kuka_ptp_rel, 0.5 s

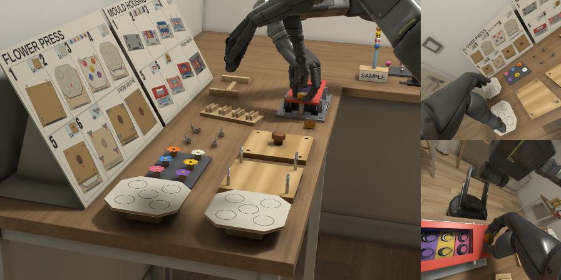R joints 105 36 -95 74 129 -102 -108, 492 -188 864, 0 0 -100, -86 51 0, 21, tips 15 29 125, 24 65 126, 6 65 126, -10 40 66, -21 39 60. L joints 120 64 -75 108 83 -92 42, 499 307 1058, 0 0 -100, -100 0 0, 96, tips 15 12 123, 21 -106 124, 4 -106 125, -13 -107 122, -28 -104 102. Torso joints 176. Base. Camera 333 1354 1340, 23 -90 -37, -97 -25 3

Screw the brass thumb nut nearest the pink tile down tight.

R: PTP_REL {A1 1.74, A2 14.71, A3 -1.29, A4 16.61, A5 -0.85, A6 28.15, A7 38.05}
R: GRIP(2.4)
R: SET_thumb({thumb_x 1.5, thumb_y 16.7, thumb_z -6.4})
R: SET_index({index_x -1.9, index_y -8.1, index_z -3.7})
R: SET_middle({middle_x 0.2, middle_y -7.8, middle_z -3.9})
R: SET_ring({ring_x 0.1, ring_y 0.0, ring_z -5.5})
R: SET_little({little_x 0.9, little_y 0.4, little_z -4.3})
L: PTP_REL {A1 0.09, A2 0.03, A3 0.06, A4 0.00, A5 0.06, A6 -0.08, A7 -0.03}
